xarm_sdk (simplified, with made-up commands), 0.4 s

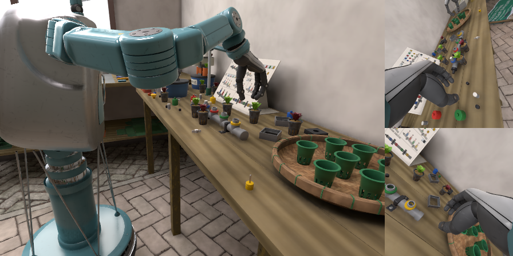R 590 -341 933, 0 0 -100, 100 0 0, 30, tips 15 24 125, 24 69 125, 6 69 125. L 495 211 919, 0 0 -100, -66 75 0, 30, tips 15 -25 124, 24 -69 125, 6 -70 125. Base. Camera 172 -926 1078, 34 87 -34, 93 -36 1
right.set_servo_cartesian([590.2, -341.2, 932.7, 180.0, 0.0, 90.0])
right.set_gripper_position(264)
right.move_thumb(15.2, 24.3, 124.6)
right.move_index(23.8, 69.1, 125.2)
right.move_middle(6.1, 69.1, 125.0)
left.set_servo_cartesian([495.1, 211.2, 918.9, 179.8, -0.2, -138.7])
left.set_gripper_position(262)
left.move_thumb(14.7, -24.7, 124.0)
left.move_index(24.1, -69.0, 125.4)
left.move_middle(6.2, -69.6, 124.9)
base.move(0.0, 0.0, 0.0)

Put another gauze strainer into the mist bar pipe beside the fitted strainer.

right.set_servo_cartesian([590.2, -341.2, 932.6, 180.0, 0.0, 90.0])
right.set_gripper_position(263)
right.move_thumb(15.3, 24.3, 125.1)
right.move_index(23.8, 69.3, 125.1)
right.move_middle(6.1, 68.4, 124.9)
left.set_servo_cartesian([482.8, 197.6, 865.1, 179.9, 0.3, -127.2])
left.set_gripper_position(267)
left.move_thumb(14.8, -24.1, 124.0)
left.move_index(24.1, -69.1, 125.4)
left.move_middle(6.2, -69.7, 124.9)
base.move(-0.1, -0.1, 0.0)
